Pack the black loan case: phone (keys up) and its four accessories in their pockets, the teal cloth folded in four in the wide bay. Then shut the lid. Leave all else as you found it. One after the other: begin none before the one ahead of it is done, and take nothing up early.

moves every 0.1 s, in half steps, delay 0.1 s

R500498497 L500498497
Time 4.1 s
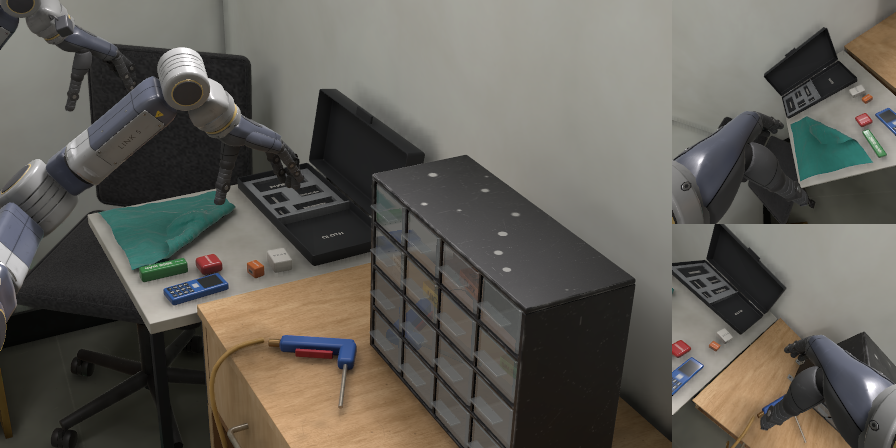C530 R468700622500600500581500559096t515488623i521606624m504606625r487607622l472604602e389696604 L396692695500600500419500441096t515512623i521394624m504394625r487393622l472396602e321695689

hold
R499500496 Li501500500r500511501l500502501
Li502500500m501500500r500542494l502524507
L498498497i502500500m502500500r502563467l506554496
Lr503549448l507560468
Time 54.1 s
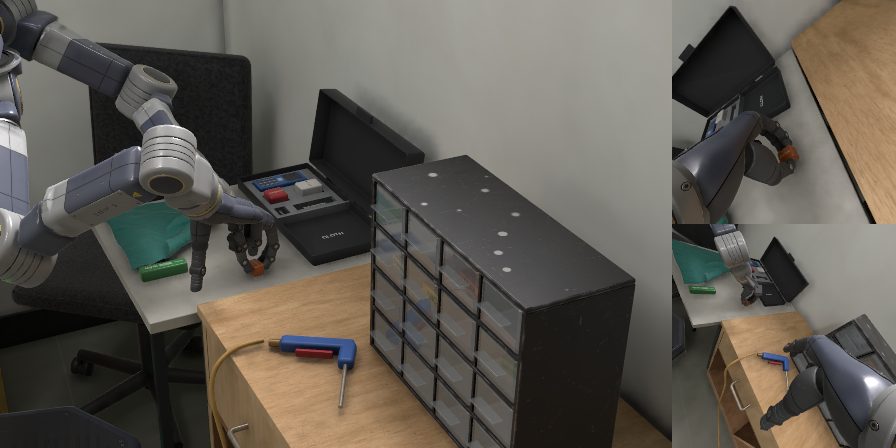C530 R461704571500600500551500586096t515488623i523606624m506606625r490540566l478539560e391695566 L464758666500600500419500441016t515469624i524437625m506438625r490460562l479460555e411701722

L502438523
L507454556500504500500r500499497l500499498
L512476587500508500500
L512492604500508500500e493510598
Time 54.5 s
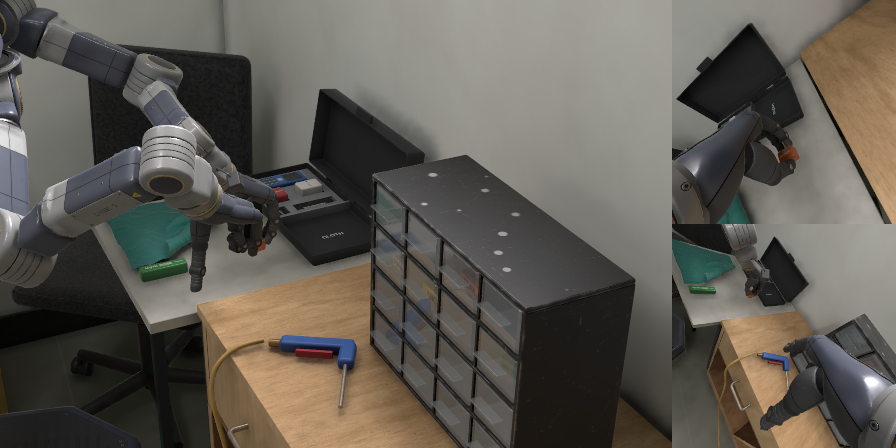C530 R461704571500600500551500586096t515488623i523606624m506606625r490540566l478539560e391695566 L465748671500600500419500442016t515469624i524437625m506438625r490460559l479460553e413698729

L514496607500508500500r500499498l500499498e487506597
L514498607500508500500e479506593
L514500605500508500500e471508588
L513500606500508500500r500498499e468504583
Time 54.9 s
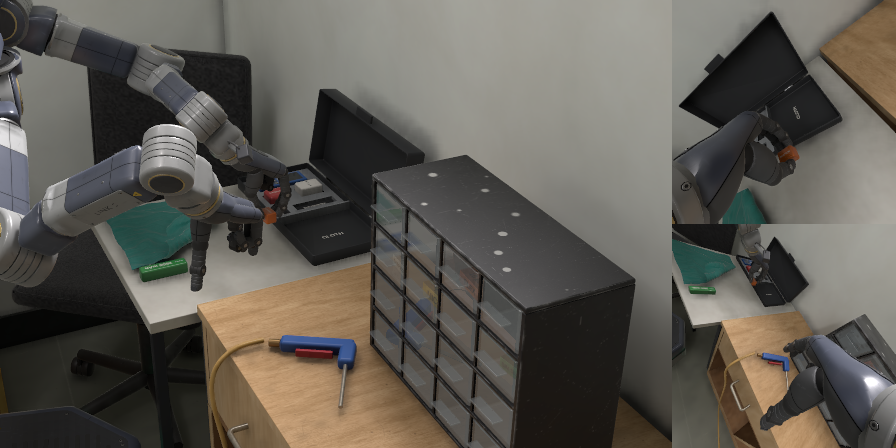C530 R461704571500600500551500586096t515488623i523606624m506606625r490540566l478539560e391695566 L468747695500600500415500447016t515469624i524437625m506438625r490458557l478459551e410700751

L514500605500508500500e464502578
L512506591500508500500e466504563
L509514572e470506545
L504522544500502500500
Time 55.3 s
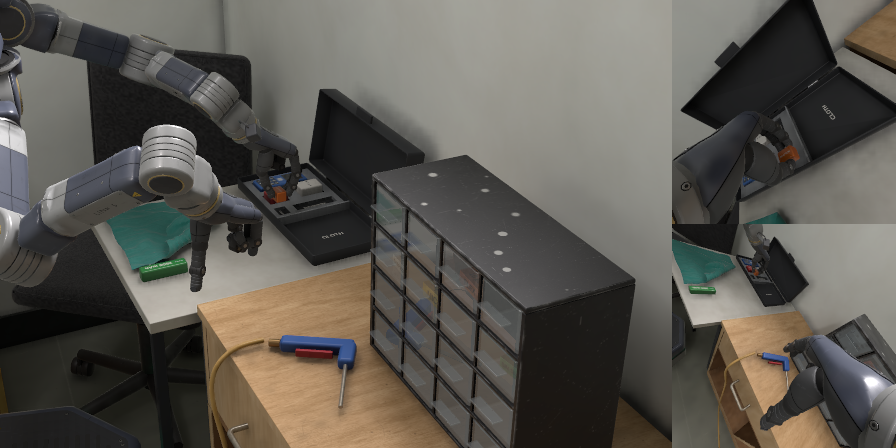C530 R461704571500600500551500586096t515488623i523606624m506606625r490540566l478539560e391695566 L472748716500600500412500452016t515469624i524437625m506438625r490457556l478458551e402701768

L501526519
L499518506
hold
hold
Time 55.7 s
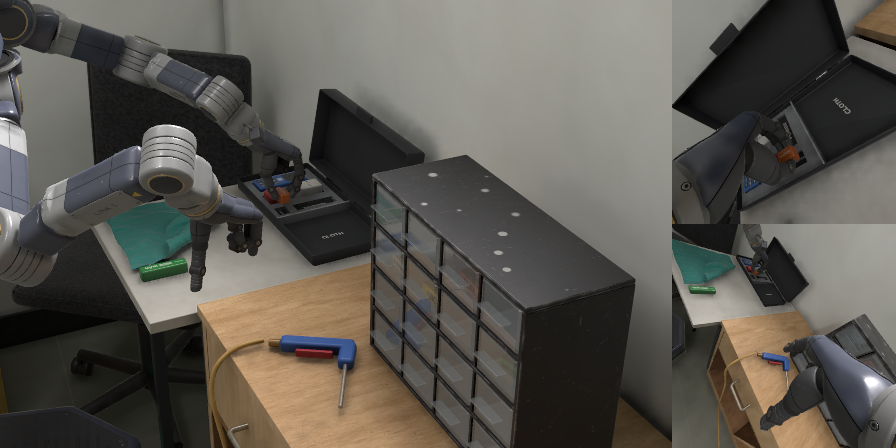C530 R461704571500600500551500586096t515488623i523606624m506606625r490540566l478539560e391695566 L473753722500600500412500453016t515469624i524437625m506438625r490457556l478458551e399703771

hold
L497502500503500498500
L497506500508502497500
L496512498512502496500
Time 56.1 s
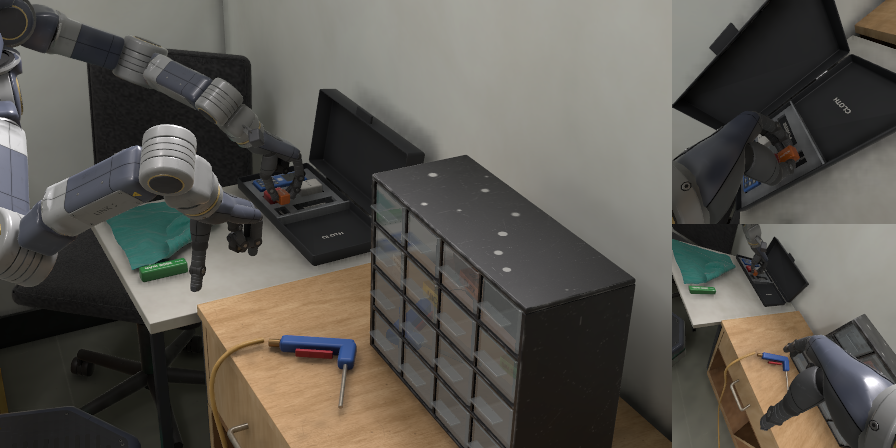C530 R461704571500600500551500586096t515488623i523606624m506606625r490540566l478539560e391695566 L473753722501600501412501453016t515469624i524437625m506438625r490457556l478458551e399704771

L494514499515500494500
L494512499513500494500
L497508500509500496500
L498506501
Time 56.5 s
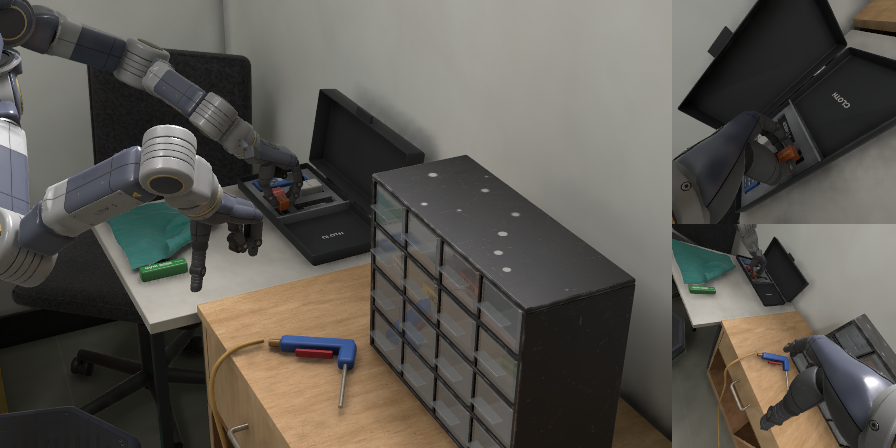C530 R461704571500600500551500586096t515488623i523606624m506606625r490540566l478539560e391695566 L472756722505599511411509454016t515469624i524437625m506438625r490457556l478458551e400704769

L497506500
L496504498
L497502495497500500500
L497504500486500505500
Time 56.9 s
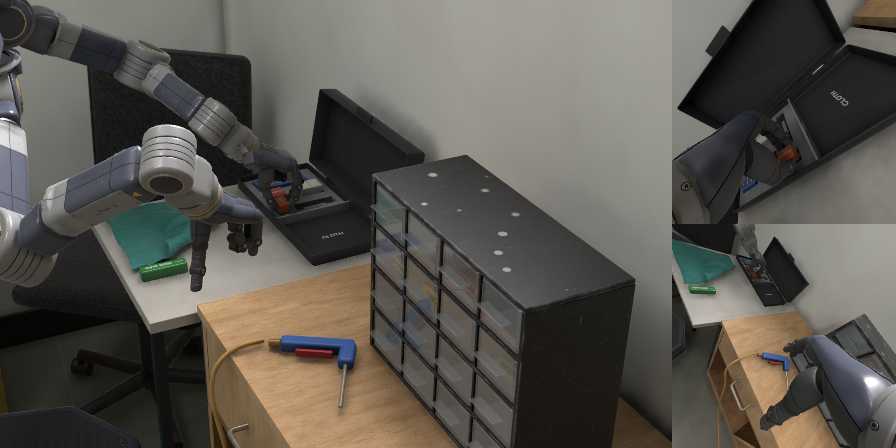C530 R461704571500600500551500586096t515488623i523606624m506606625r490540566l478539560e391695566 L472757721505599512412510454016t515469624i524437625m506438625r490457556l478458551e400705768

L500506507475500510500
L500506510480500507500e489500515
L499504506e497498507
L498500501
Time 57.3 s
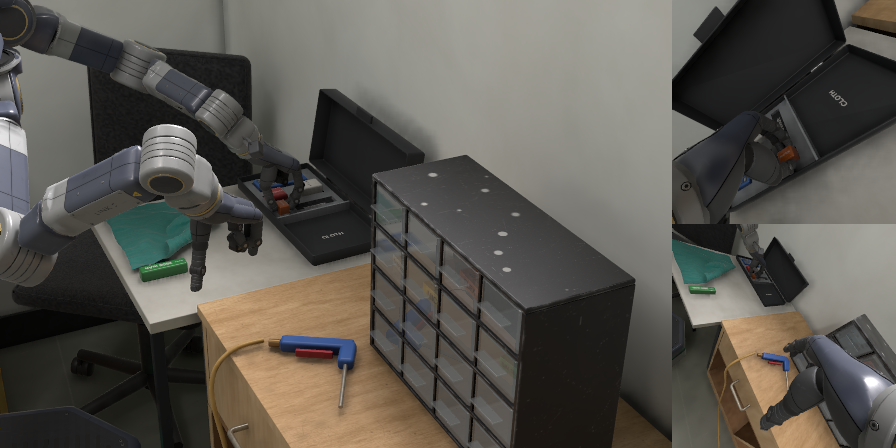C530 R461704571500600500551500586096t515488623i523606624m506606625r490540566l478539560e391695566 L472759722500600500411500453016t515469624i524437625m506437625r490457556l478458551e398706771

hold
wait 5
L497500502
hold
hold
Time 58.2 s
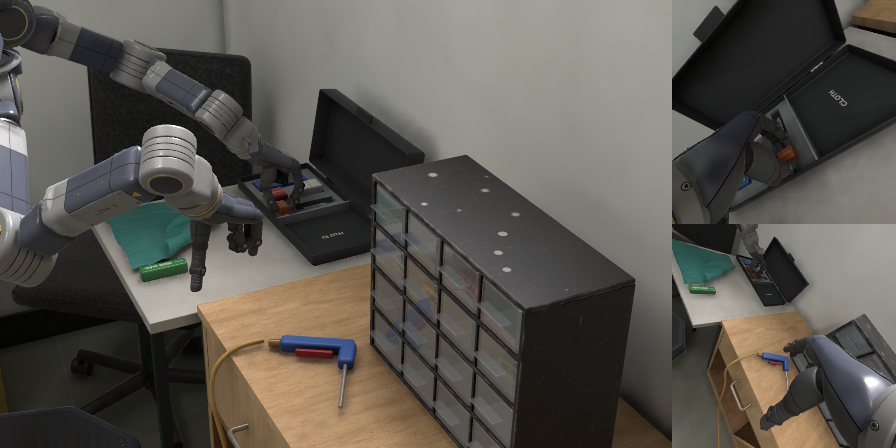C530 R461704571500600500551500586096t515488623i523606624m506606625r490540566l478539560e391695566 L472759722500600500411500454016t515469624i524437625m506437625r490457556l478458551e398706771

hold
Lt501492498i499504499m500504498
L498500501t500501500i500501500m500501500
Lt500501500i500499500m500499500
L498498501t500502500i500497500m500497500
L498484501t500502500i500496500m500496500
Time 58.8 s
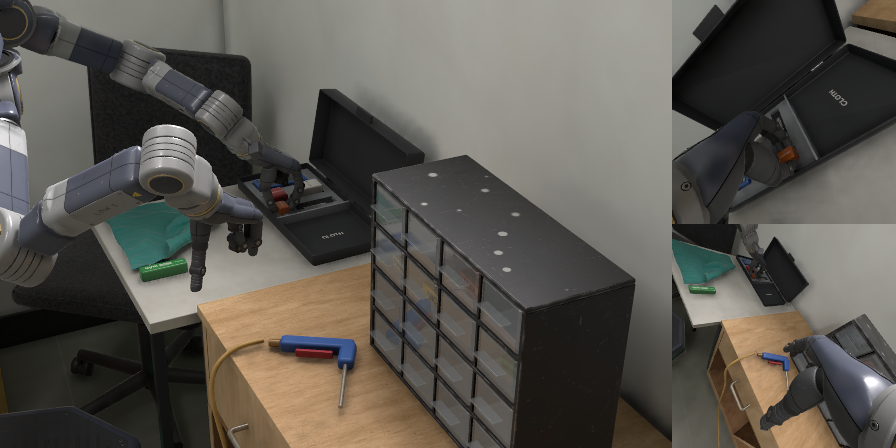C530 R461704571500600500551500586096t515488623i523606624m506606625r490540566l478539560e391695566 L472759722500600500411500454020t515471624i524436626m506436626r490457556l478458551e398706771

L498466501
L494446499500502500500r500502502l500501502
L490434492500506500500t500504500i500497500m500497500r500501504l500501503e511472509
L478448479500518500500t500506500i500495500m500495500r500503504l501502506
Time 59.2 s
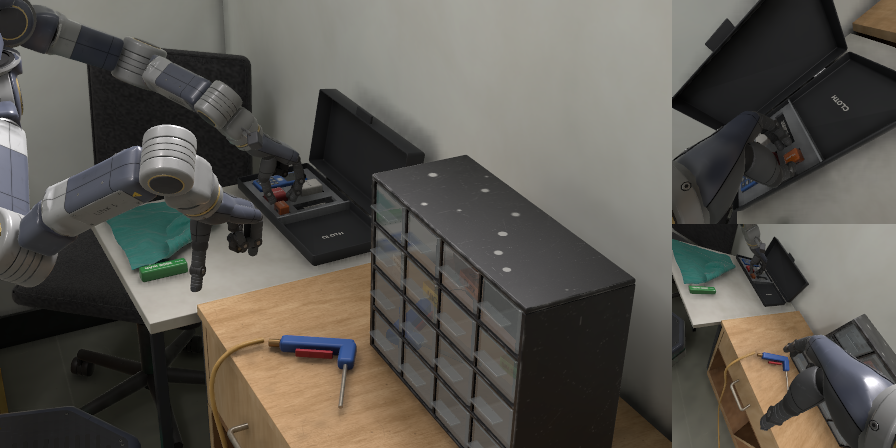C530 R461704571500600500551500586096t515488623i523606624m506606625r490540566l478539560e391695566 L472752721500600500411500454025t515473624i524433626m507433626r490457556l478459551e399704772

L466474465500530500500r500501505l500500504
L459492458500536500500r500500504l500500502
L459498455500538500500r500500504l500500502
L459502455498538501500r500500502e494498509
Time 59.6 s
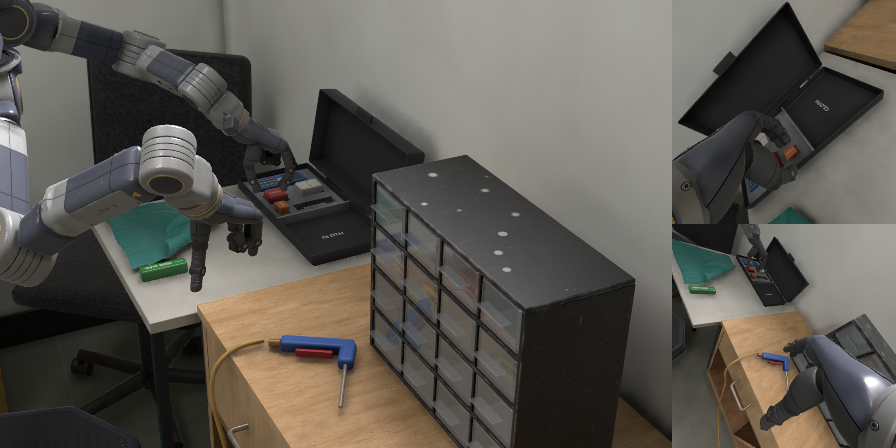C530 R461704571500600500551500586096t515488623i523606624m506606625r490540566l478539560e391695566 L466745715501600500404501472035t515478624i524428626m507428626r490459562l478460556e398702774

L459502455498536501500r500500502
L458500456500536500500r500500502l501500501
L458502456500538500500
L458502456500538500500l500500501
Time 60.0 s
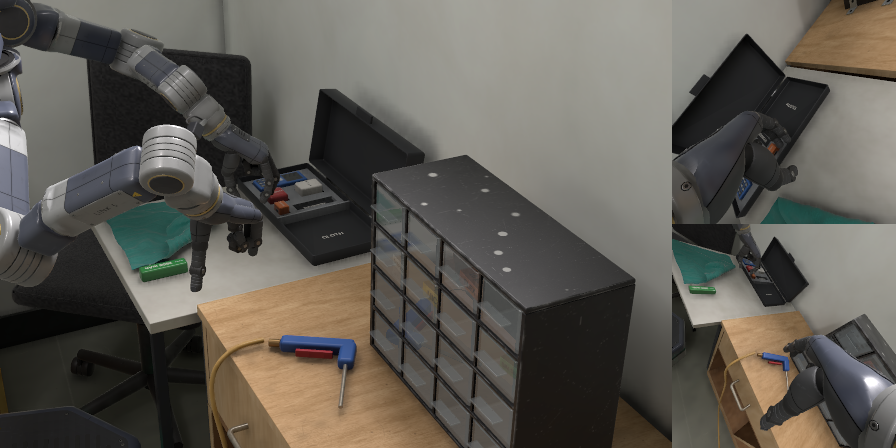C530 R461704571500600500551500586096t515488623i523606624m506606625r490540566l478539560e391695566 L457746705500600500400500500036t515478624i524428626m507428626r490459565l478460558e396702776

L459500455500536500500e502494503
L459500455500536500500l500501501e506490501
L459500455498538501500
L456500455498538501500
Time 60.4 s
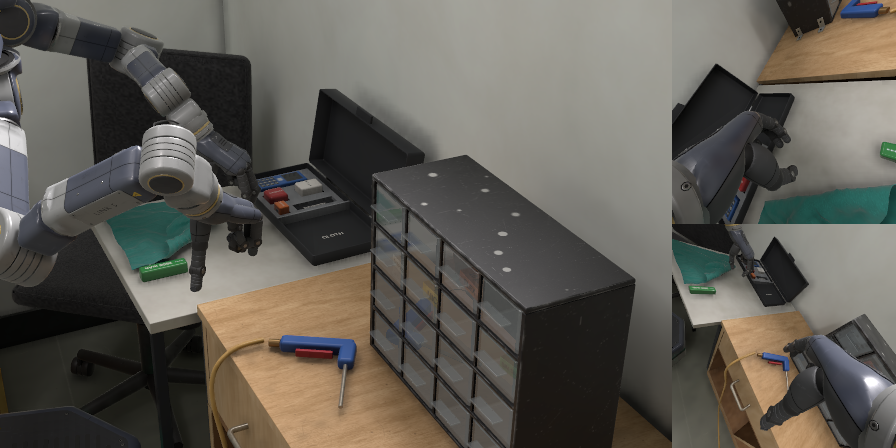C530 R461704571500600500551500586096t515488623i523606624m506606625r490540566l478539560e391695566 L449746695500600500404500528036t515478624i524428626m507428626r490459566l478461559e397701777

L456500455500538500500
L459502455500536500500
L459502455500536500500e515490490
L459500455498538501500e516486491
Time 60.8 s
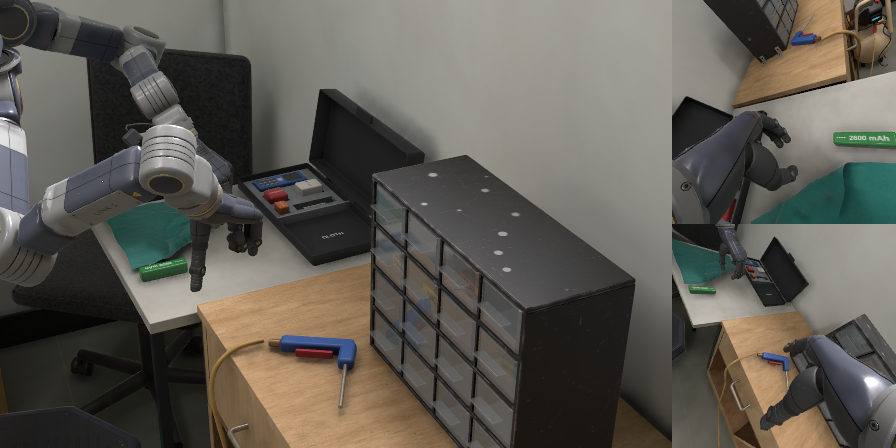C530 R461704571500600500551500586096t515488623i523606624m506606625r490540566l478539560e391695566 L439747683500600500418500557036t515478624i524428626m507428626r490459566l478461560e399699775

L458500456498538501500e516488489
L458500456500536500500e517490483
L459500455499536498500e518490480
L461500459499534498500
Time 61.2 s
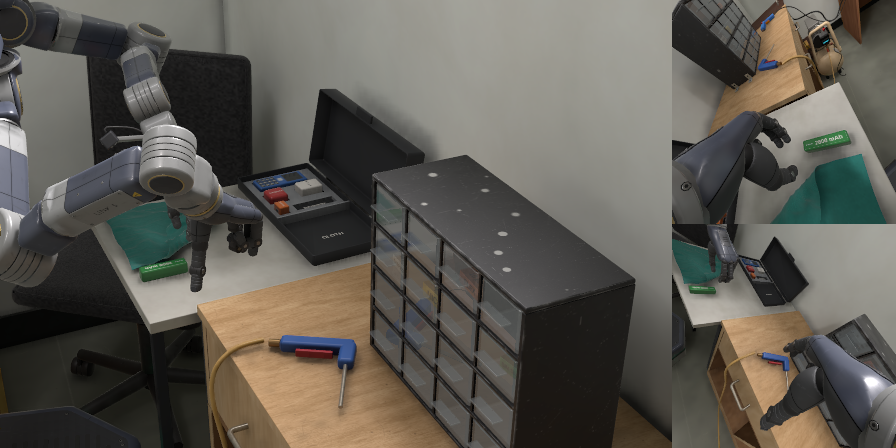C530 R461704571500600500551500586096t515488623i523606624m506606625r490540566l478539560e391695566 L431747675500600500434500576036t515478624i524428626m507428626r490459566l478461560e402698773

L465500464500532500500
L473500472498524501500
L480500482498516501500
hold
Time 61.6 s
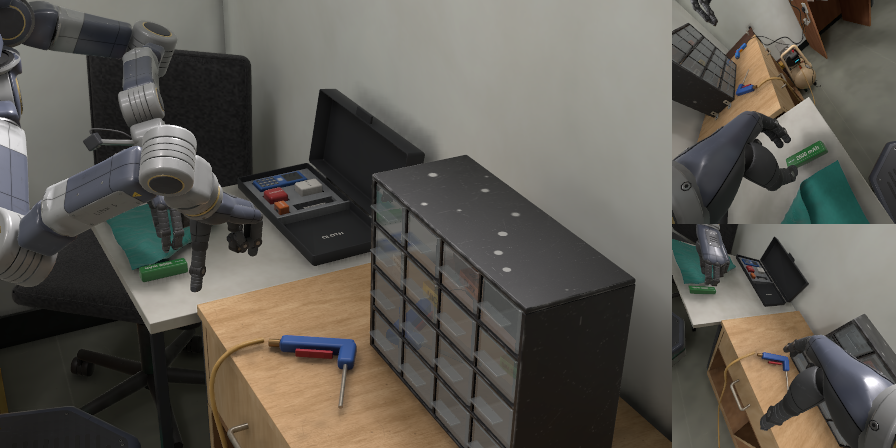C530 R461704571500600500551500586096t515488623i523606624m506606625r490540566l478539560e391695566 L424747666500600500454500589036t515478624i524428626m507428626r490459566l478461560e405696768

hold
L498500501
hold
hold
hold
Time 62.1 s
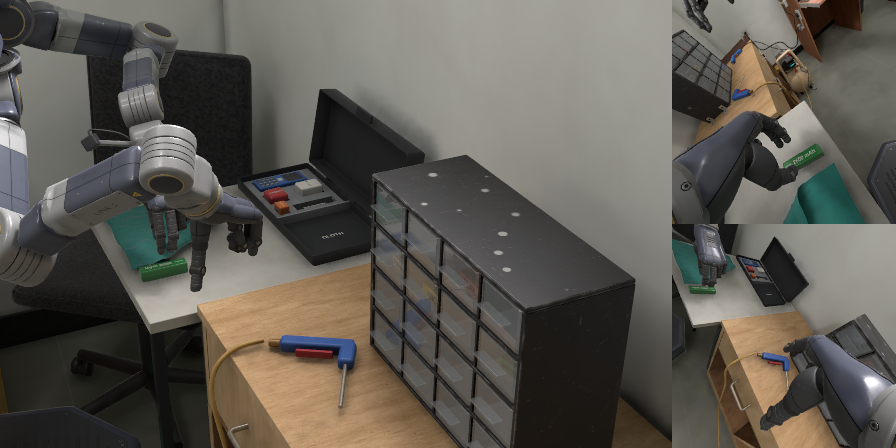C530 R461704571500600500551500586096t515488623i523606624m506606625r490540566l478539560e391695566 L423747665500600500456500590036t515478624i524428626m507428626r490459566l478461560e406696768

L498510501
L498520501
L498530501
L497534500
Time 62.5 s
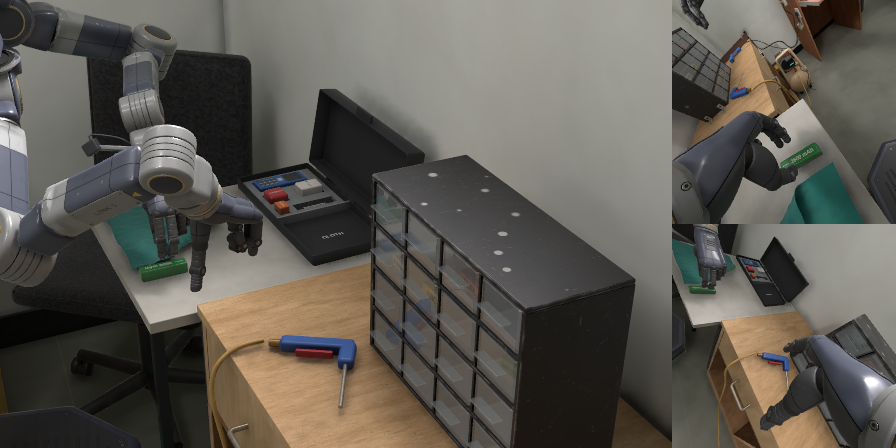C530 R461704571500600500551500586096t515488623i523606624m506606625r490540566l478539560e391695566 L423750665500600500456500590036t515478624i524428626m507428626r490459566l478461560e405697767

L497532500
L498528501500502500500t500496500i500505500m500505500e499506496
L498524501t500495500i500506500m500506500
L498522501i500506500m500506500
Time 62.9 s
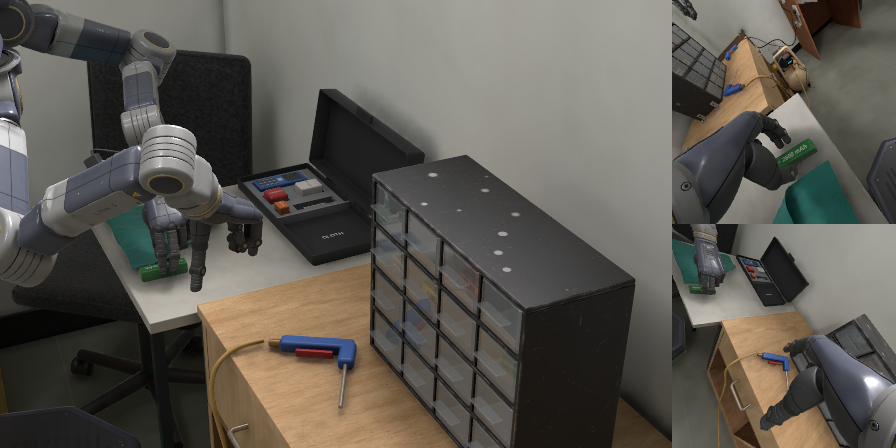C530 R461704571500600500551500586096t515488623i523606624m506606625r490540566l478539560e391695566 L423758665500600500457500590031t515476624i524431626m507431626r490459566l478461560e404700767

Lt500496500i500506500m500506500
Lt500496500i500506500m500506500
Lt500496500i500506500m500506500
Lt501500500i500502499m500502499
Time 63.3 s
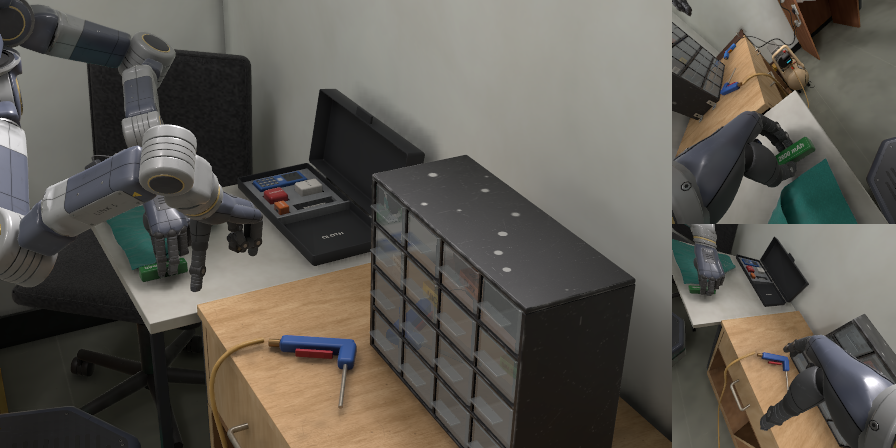C530 R461704571500600500551500586096t515488623i523606624m506606625r490540566l478539560e391695566 L423760665500600500457500590020t515472624i524437626m507437626r490459566l478461560e403701767

Lt501493498i499503498m500503498r500500499l500500499
Lt501485496i499506498m499505497r500500497l501500497
L498500501t502481495i499508498m499507497
Lt501483495r500500497l501499497
